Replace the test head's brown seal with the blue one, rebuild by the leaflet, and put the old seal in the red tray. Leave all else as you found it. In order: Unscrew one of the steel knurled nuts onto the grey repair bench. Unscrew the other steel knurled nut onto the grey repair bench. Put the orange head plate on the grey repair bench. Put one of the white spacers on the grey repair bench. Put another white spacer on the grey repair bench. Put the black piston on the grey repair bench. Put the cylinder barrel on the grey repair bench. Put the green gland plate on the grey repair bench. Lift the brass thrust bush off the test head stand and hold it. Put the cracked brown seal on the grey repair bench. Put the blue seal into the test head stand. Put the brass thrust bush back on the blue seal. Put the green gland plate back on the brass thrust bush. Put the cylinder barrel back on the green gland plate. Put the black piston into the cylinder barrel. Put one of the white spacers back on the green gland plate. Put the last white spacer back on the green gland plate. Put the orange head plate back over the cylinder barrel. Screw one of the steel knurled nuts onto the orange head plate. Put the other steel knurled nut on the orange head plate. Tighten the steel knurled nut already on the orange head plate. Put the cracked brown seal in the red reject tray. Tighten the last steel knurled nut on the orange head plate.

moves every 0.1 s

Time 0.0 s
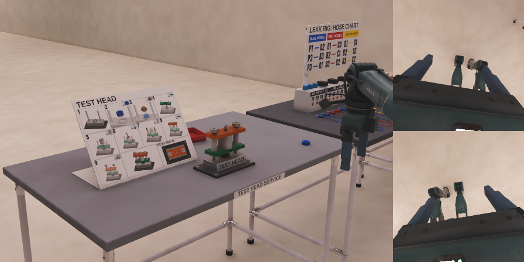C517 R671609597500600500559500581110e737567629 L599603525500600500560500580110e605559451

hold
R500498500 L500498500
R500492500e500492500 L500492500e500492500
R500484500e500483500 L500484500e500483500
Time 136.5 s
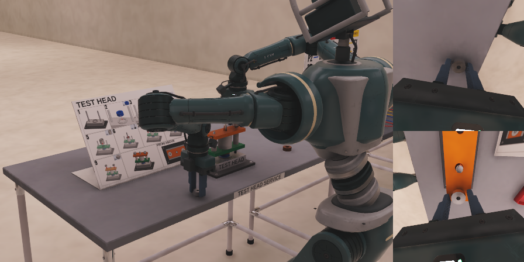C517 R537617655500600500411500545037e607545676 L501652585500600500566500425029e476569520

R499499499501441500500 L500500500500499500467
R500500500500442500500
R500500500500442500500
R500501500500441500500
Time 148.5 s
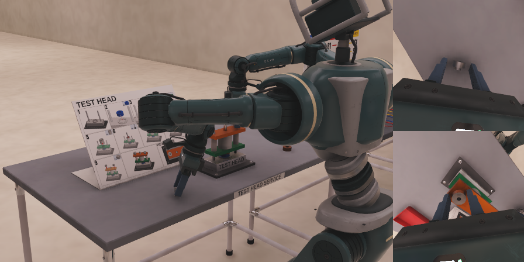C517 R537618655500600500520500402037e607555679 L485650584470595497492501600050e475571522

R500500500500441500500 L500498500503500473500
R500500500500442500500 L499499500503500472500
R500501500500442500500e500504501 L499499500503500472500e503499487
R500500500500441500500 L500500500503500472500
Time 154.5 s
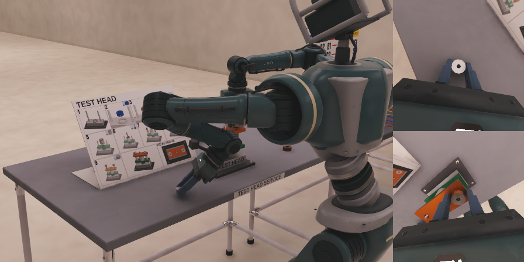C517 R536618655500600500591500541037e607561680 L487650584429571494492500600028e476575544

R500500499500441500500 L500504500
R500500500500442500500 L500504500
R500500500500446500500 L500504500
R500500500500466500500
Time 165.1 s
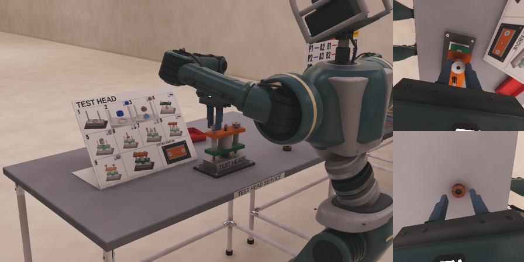C517 R591646691500600500567500426048e662569683 L516615636500600500432500573028e486551568

R500508499 L500505500500488500500
R500508500 L500506499500500500500
R500507501 L500504501501525500500e499502499
R500506500 L500502501500548500500e499504500
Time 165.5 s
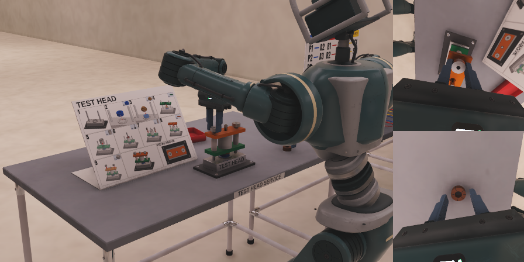C517 R591649691500600500567500426048e662570683 L516617636500600500436500577028e486552568

R500505500 L500502501500557500500
R500505500 L500502501500559500500
R500505500 L501502501500560500500e499507502
R500504500 L501502501500560500500
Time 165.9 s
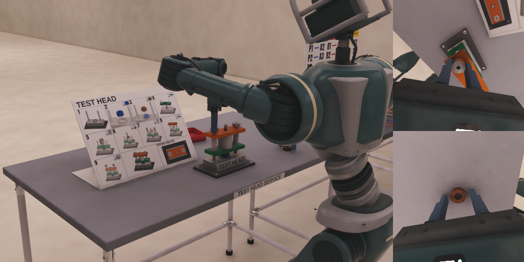C517 R591651691500600500567500426048e661570683 L516617636500600500518500598028e485555568

L501502501500560500500
L501502501500560500500e499507501
L501502501500560500500
L501502501500560500500e500505502
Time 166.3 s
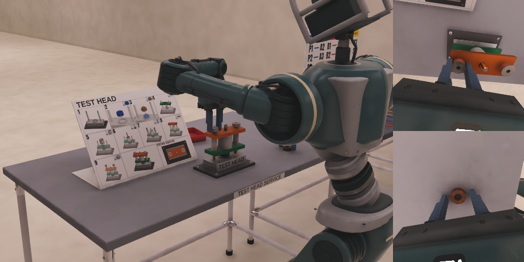C517 R591652691500600500567500426048e661571683 L516617636500600500588500547028e484558568

L501502501500560500500
L501502501500560500500
L501502501500560500500e500505502
L501502500500560500500
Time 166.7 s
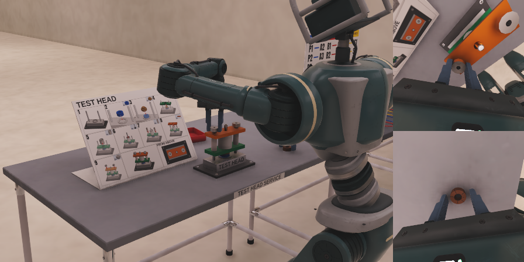C517 R591652691500600500567500426048e661571683 L516617636500600500592500461028e484560568

R500501501 L501502500500560500500
L501502500500560500500e500504501
L501502500500560500500
L501502500500560500500
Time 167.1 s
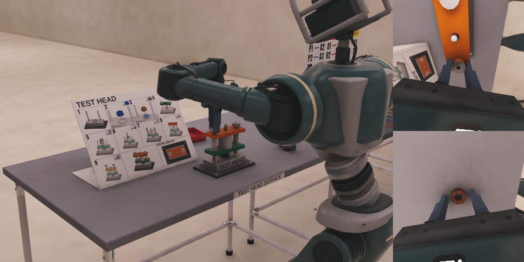C517 R591652691500600500567500426048e661571683 L516617636500600500527500404028e484562568

L501502500500560500500e500503501
L500502500500560500500
L500502500500560500500
L500502500500560500500e500504501
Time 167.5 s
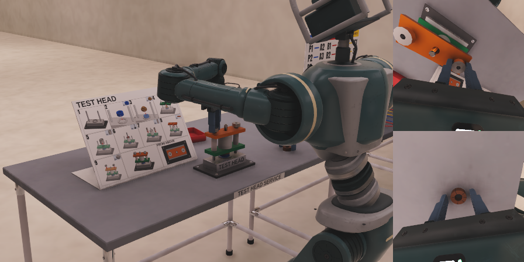C517 R591652691500600500567500426048e661571683 L516617636500600500441500419028e484564568

L500502500500559500500
L500502500500559500500
L500502500500560500500e500501500
L500502500500556500500
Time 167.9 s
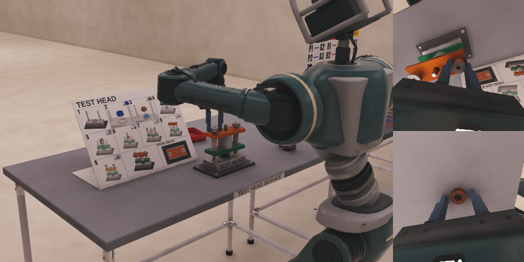C517 R591652691500600500567500426048e661571683 L516617636500600500400500495028e484564569

L500502501500535500500
L500502500500513500500
hold
R500500500
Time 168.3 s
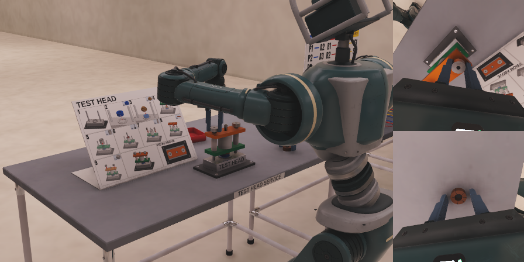C517 R591652691500600500567500426048e661571683 L516617636500600500403500526028e484565569

R500500500501500500460 L500502501500496500510
R500500500501500500460 L500502501500476500509
R500500500500500500460 L500501500500454500500
R500500500500500500466 L500500500500443500500e500495499
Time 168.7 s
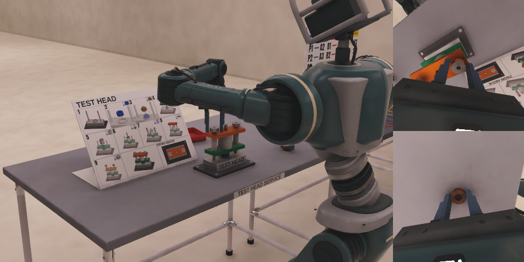C517 R591652691500600501567500426032e661571683 L516617636500600500401500490037e484565569

L500500500500441500500
L501500500500441500500
L501500500500442500500e500496499
L500500500500442500500
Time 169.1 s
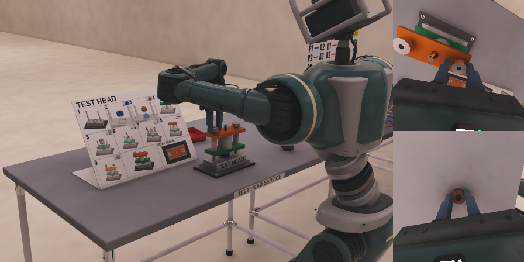C517 R591652691500600501567501426028e661571683 L516617636500600500437500422037e484563568

R500498500 L500500500500441500500
R500490500 L500500500500441500500e500496499
R500480500 L500500500500441500500
R500470500 L500499500500441500500
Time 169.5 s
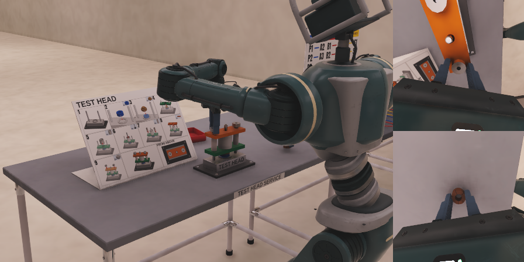C517 R591649691500600501567501426028e662569683 L516617636500600500521500402037e484562568

R500464500 L500500500500442500500e501494500
R500468499 L500500500500442500500
R500477499 L500500500500441500500
R500488500 L500500500499441500500e501494500
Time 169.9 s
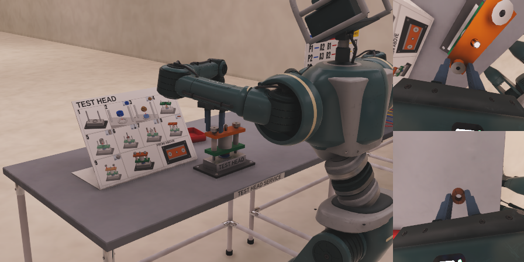C517 R591634691500600501567501426028e665566682 L516617636500600500594500466037e484560568

L500500500500442500500
L500500500500442500500
L500500500500441500500e501495500
L500500500500441500500
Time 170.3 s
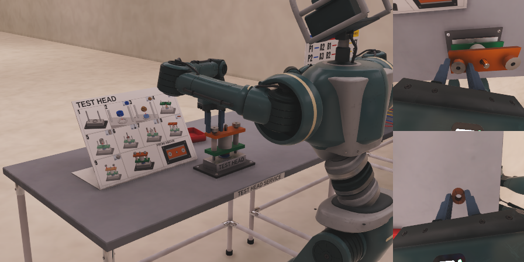C517 R591633691500600501567500426028e665566682 L516617636500600500585501552037e485558568

L500500500500441500500e501493499
L500500500500442500500
L500500501501442500500
L500500500501441500500e501494499
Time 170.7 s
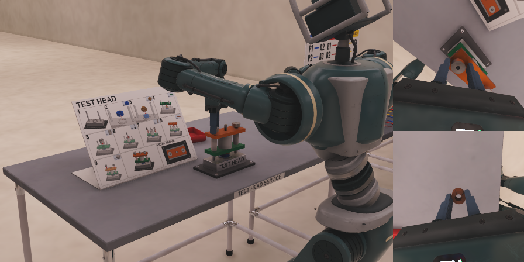C517 R591633691500600501567501426028e665565682 L516617637500600500513500599037e485555568

L500500500500449500463
L500500500500491500500
L500500500500536500500e499502499
L499500500500555500500
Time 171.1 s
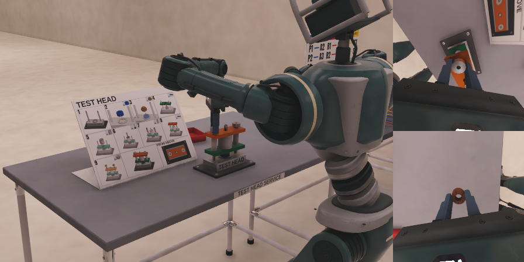C517 R591633691500600501567501426028e665566682 L516617636500600500497500600029e485555568

L499500501500559500500
L499500501500560500500e499505500
L499500501500559500500
L500500501500559500500
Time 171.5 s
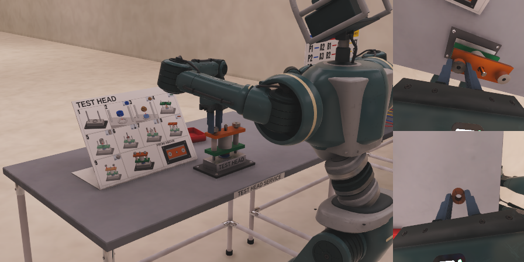C517 R591633691500600501567501426028e665566682 L516617636499600500569500573028e485557568

L500500501500559500500e499505500
L500500502500559500500
L500500502500559500500
L500500502500559500500e500503501
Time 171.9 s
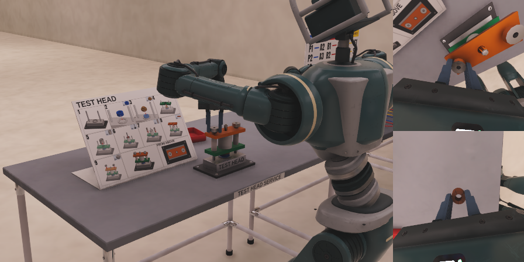C517 R591633691500600501567501426028e665566682 L516617636500600500598500481028e484560568

L501500502500559500500
L501500502500559500500
L501500502500559500500
L501500501500559500500e500503501
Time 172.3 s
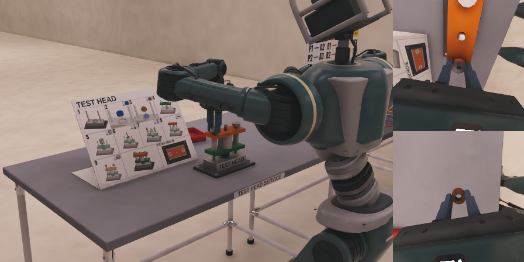C517 R591633691500600501567501426028e665566682 L516617636500600500547500412028e484562568

L502500501500559500500
L502500501500560500500
L502500501500560500500e500501500
L502500500500559500500
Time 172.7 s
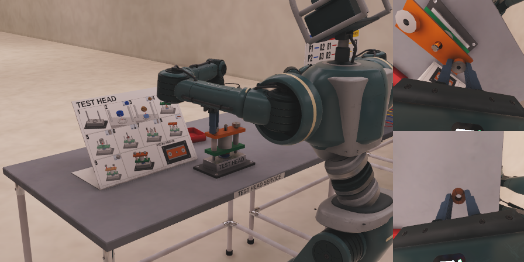C517 R591633691500600501567500426028e665566682 L516617636500600500460500408028e484563568

L502500500500559500500
L502500500500559500500
L501500500500559500500e500503501
L501500499500559500500
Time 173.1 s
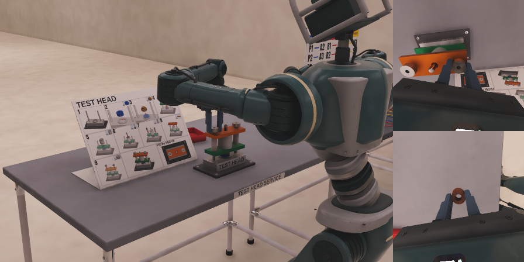C517 R591633691500600501567501426028e665565682 L516618637500600500404500473028e484565569

L501500499500555500500e500500500
L501500499500534500500
L500500499500512500500
hold
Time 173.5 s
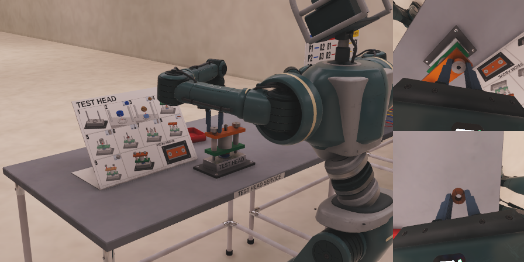C517 R591633691500600501567500426028e665565682 L516618637500600500403500526028e484565569

hold
L500500499500475500510
L500500499500450500509
L500500499500441500500e500496499
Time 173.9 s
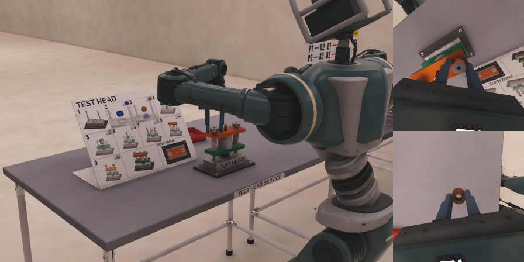C517 R591633691500600501567501426028e665565682 L516618636500600500401500490037e484565568

L500500500500441500500
L500500501500441500500
L500500500500441500500e501495501
L500500500500442500500
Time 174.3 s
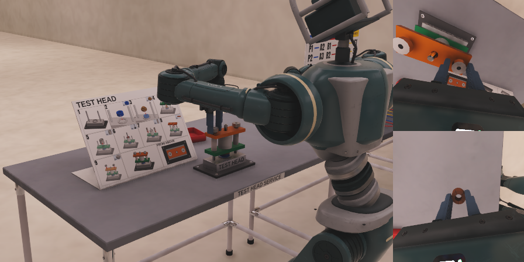C517 R591633691500600501567501426028e665566682 L516618636500600500437500422037e484563568

L500500500500442500500
L500500500500441500500e501496501
L500500500500441500500
L500500500500441500500
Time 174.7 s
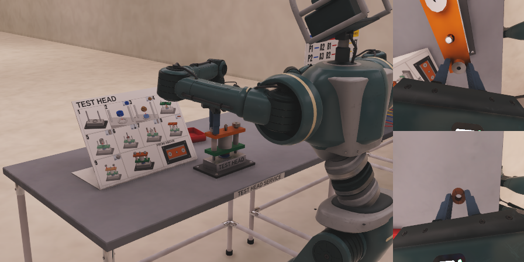C517 R591633691500600501567501426028e665566682 L516618636499600500532500405037e484562568

L500500500500442500500e501494500
L500500500500442500500
L501499500500441500500
L500500500500441500500e501497501
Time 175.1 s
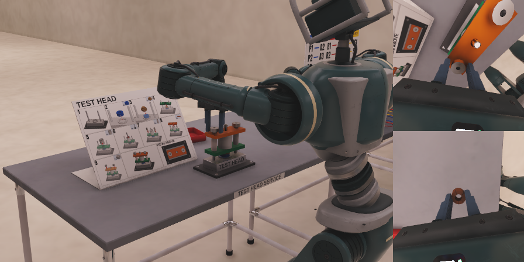C517 R591633691500600501567501426028e665566682 L516618636499600500594500466037e484560569

L500500500500442500500
L500500500500442500500e501494500
L500500500500441500500
L500500500501441500500e501495500
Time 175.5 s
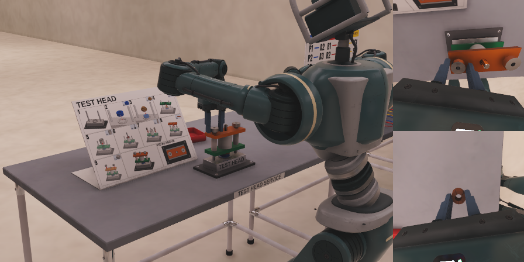C517 R591633691500600501567501426028e665565682 L516618636499600500585501552037e485558569

L500500500501441500500
L500500500500441500500e501493499
L500500500500442499500
L500499500500442500500e502492500
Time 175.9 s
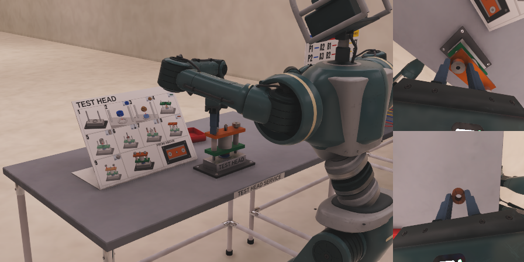C517 R591633691500600501567501426028e665565682 L516618636500600500513500599037e485556568

L499500500500449500463
L500500501500491500500
L500500500500535500500
L500500501501555500500e498506499
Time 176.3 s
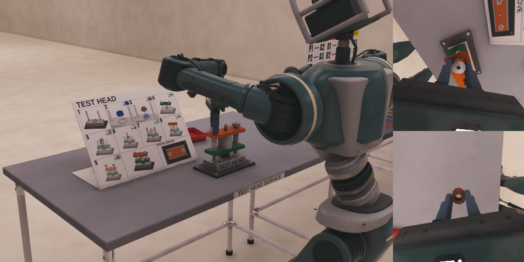C517 R591633691500600501567501426028e665566682 L516618636500600500486500599029e485555568

L500500501500559500500
L500500501500560500500e499505500
L500500501500560500500
L500500501500559500500
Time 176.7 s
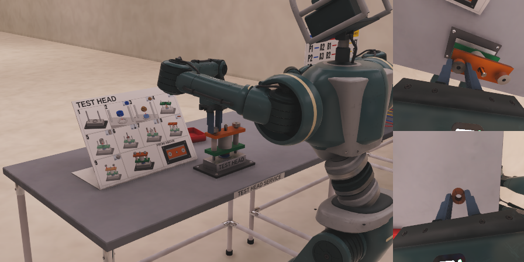C517 R591633691500600501567501426028e665566682 L516618636500600500576501565029e485558568

L500500501500559500500e499504500
L500500501500559500500
L500500501500559500500
L501500501500559499500e499504499
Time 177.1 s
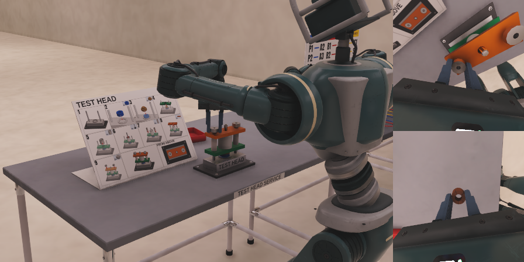C517 R591633691500600501567501426028e665565682 L516618636499600500598501482029e484560568

L501500501500559499500
L501500501500560500500
L501500501500560500500e500503501
L501500501500559500500
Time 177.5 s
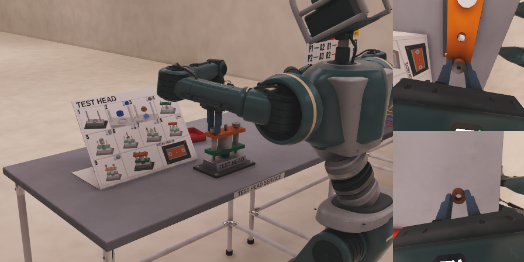C517 R591633691500600501567501426028e665565682 L516618636500600500556500417029e484562568

L501500501500559500500
L501500501500559499500e500504501
L501500501500559499500
L501500500500560500500
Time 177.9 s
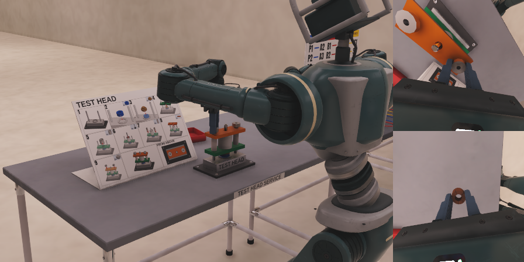C517 R591633691500600501567501426028e665565682 L516618636500600500471500404029e484564568

L501500500500559500500e500501500
L501500500500559500500
L501500500500559500500
L501500500500559500500e500501500
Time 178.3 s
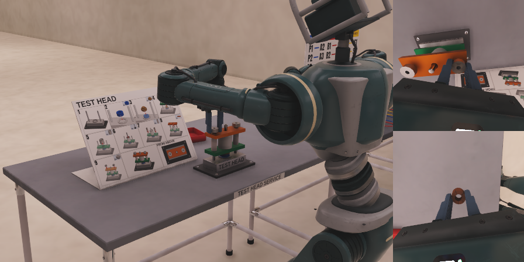C517 R591633691500600501567501426028e665566682 L516618636500600500403500474029e484565569

Re499497500 L501500500500555500500
L501500500500534500500
hold
L500500500500502500500
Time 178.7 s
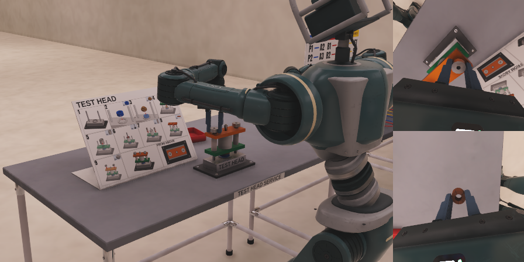C517 R591633691500600501567501426028e665565682 L516618636500600500403500526029e484565569

R500500500
hold
hold
L500500500500475500510
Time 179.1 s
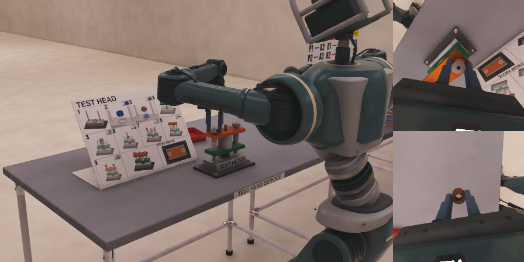C517 R591633691500600501567501426028e665565682 L516618636500600500402500522029e484565569

L500500500500450500509
L500500500500441500500
L500500500500441500500e500495499
L500500500500441500500
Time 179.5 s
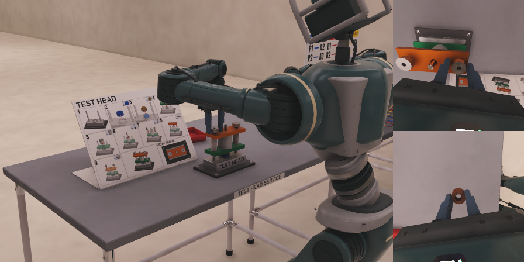C517 R591633691500600501567501426028e665565682 L516618636500600500415500447038e484564569

L500500500500442500500
L500501500500442500500e500496499
L500500500500441500500
L500499500500441500500
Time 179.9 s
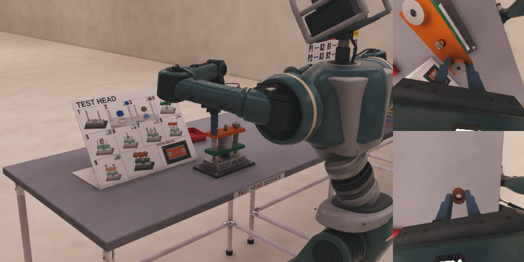C517 R591633691500600501567501426028e665565682 L516618636500600500499500400038e484563568

L500500500500441500500e501496501
L500500500500441500500
L500500500500442500500
L500500500500442500500e501494500
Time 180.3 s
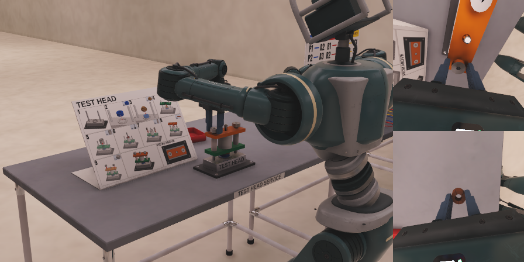C517 R591633691500600501567501426028e665565682 L516618636500600500577500437038e484562568

L500500500500441500500
L500499500500441500500
L500500500500442499500e501495500
L500500500500442499500
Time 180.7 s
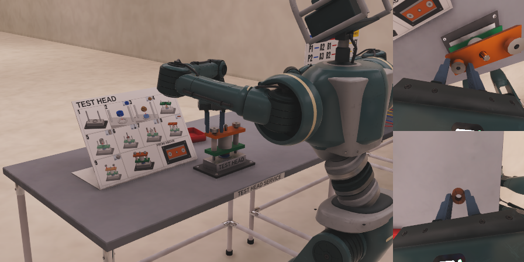C517 R591633691500600501567500426028e665565682 L516618636500600500598500520038e484559568

L500500500500441500500
L500500500500441500500e501494500
L500500500500442500500
L500500500500442500500
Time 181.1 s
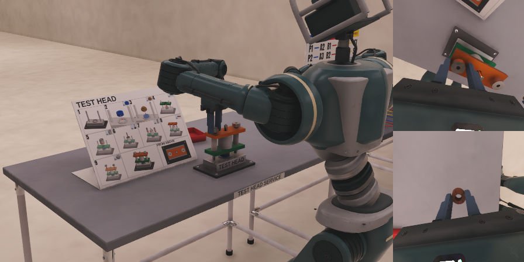C517 R591633691500600501567501426028e665565682 L516618636500600500545500589038e485557568

L500500500500441500500e502493501
L500500500500441500500
L501500500500450500463
L500500500500491500500
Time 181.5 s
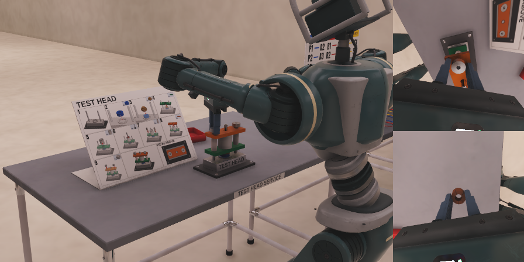C517 R591633691500600501567501426028e665565682 L516618636500600500473500596030e485555569

L500500500500535500500e499502499
L499500500500555500500
L499500501500559500500
L499500501500559500500e499505500
